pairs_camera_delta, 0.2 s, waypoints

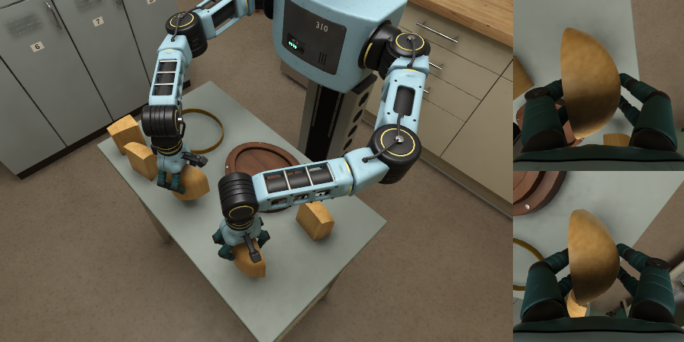R -201 21 880, 0 57 82, -34 77 -54, 43, tips 19 -29 130, 19 30 131, -19 30 131, -19 -29 131. L -35 172 781, -1 57 82, -92 32 -23, 48, tips 19 32 130, 19 -33 131, -19 -32 131, -19 32 131. Base. Camera 1655, 0 -57 -82

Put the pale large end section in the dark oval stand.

R: position x=+0 y=+0 z=-1 grip=-15 thumb thumb_x=+0 thumb_y=+24 thumb_z=-8 index index_x=+0 index_y=-38 index_z=-16 middle middle_x=+0 middle_y=-37 middle_z=-16 ring ring_x=+0 ring_y=+37 ring_z=-16 | L: position x=+0 y=-3 z=-4 rotation rx=+0.1 ry=+0.1 rz=+0.0 grip=-15 thumb thumb_x=-1 thumb_y=-25 thumb_z=-7 index index_x=+0 index_y=+39 index_z=-15 middle middle_x=+0 middle_y=+38 middle_z=-15 ring ring_x=+0 ring_y=-38 ring_z=-15 | base forward=+0 left=+0 turn_left=+0.0
